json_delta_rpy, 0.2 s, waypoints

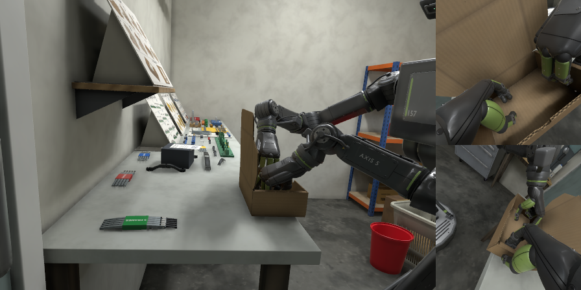R 497 -98 889, 2 -8 -100, 7 99 -8, 4, tips 15 37 123, 23 56 124, 6 57 123, -11 43 56, -22 42 51. L 525 45 866, 0 -21 -98, -99 15 -3, 28, tips 16 -31 122, 23 -75 125, 6 -74 122, -10 -40 65, -21 -40 58. Base. Camera 722 729 1144, -7 -98 -19, -100 6 5

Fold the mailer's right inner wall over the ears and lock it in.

{"right": {"position": {"x": -0.7, "y": -0.7, "z": -17.1}, "rotation": {"roll": -0.5, "pitch": 0.7, "yaw": 0.0}, "grip": 0.00, "thumb": {"thumb_x": 2.4, "thumb_y": 19.5, "thumb_z": -7.1}, "index": {"index_x": -0.8, "index_y": -6.9, "index_z": -2.3}, "middle": {"middle_x": -0.3, "middle_y": -6.3, "middle_z": -2.3}, "ring": {"ring_x": -0.2, "ring_y": 0.1, "ring_z": -0.1}, "little": {"little_x": -0.1, "little_y": 0.0, "little_z": -0.2}}, "left": {"position": {"x": -5.8, "y": 1.0, "z": -16.2}, "rotation": {"roll": 0.3, "pitch": 1.9, "yaw": 0.0}, "grip": 0.44, "thumb": {"thumb_x": -1.7, "thumb_y": 12.6, "thumb_z": 2.6}, "index": {"index_x": 0.0, "index_y": -0.2, "index_z": 0.0}, "middle": {"middle_x": -0.6, "middle_y": -1.9, "middle_z": 2.6}, "ring": {"ring_x": -0.1, "ring_y": 0.1, "ring_z": 0.1}, "little": {"little_x": 0.2, "little_y": 0.0, "little_z": 0.0}}, "base": {"forward": 0.2, "left": 0.0, "turn_left": 0.0}}
